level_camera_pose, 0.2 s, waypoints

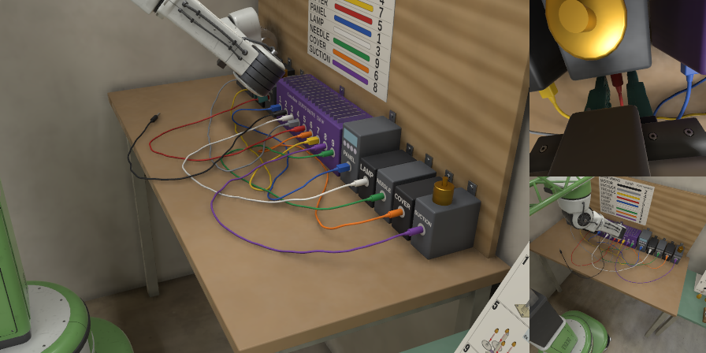R -22 649 1692, 18 98 7, 37 0 -93, 24. Base. Camera 1553, -1 48 88, 100 2 0
R494662673518598507537500407024 B500500500

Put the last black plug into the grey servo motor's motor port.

R492657673518598508538500407024 B501500500
